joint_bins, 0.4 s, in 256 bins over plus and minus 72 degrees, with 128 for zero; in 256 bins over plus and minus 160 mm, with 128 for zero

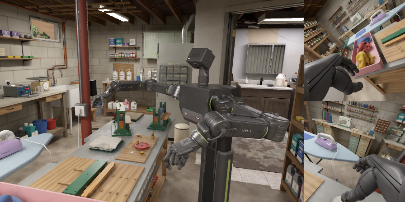R joints 114 82 -112 90 -107 47 -114, 576 -501 312, 36 30 -88, 74 -67 7, 64, tips 13 1 104, 18 77 106, 3 78 106, -10 78 102, -23 77 91. L joints 63 81 -54 91 99 -55 -13, 545 433 302, 14 -12 -98, -93 32 -17, 23, tips 13 -22 104, 20 -57 106, 6 -57 105, -8 -34 55, -18 -33 50. Torso joints 769. Base. Camera 934 978 667, -47 -86 -20, -88 47 2

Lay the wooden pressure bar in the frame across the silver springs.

128 129 128 128 129 128 127 202 128 128 128 128 128 128 128 128 128 128 128 128 128 128 128 128 129 128 130 127 128 129 72 128 128 128 128 128 128 128 128 128 128 128 128 128 128 128 128 146 155 132
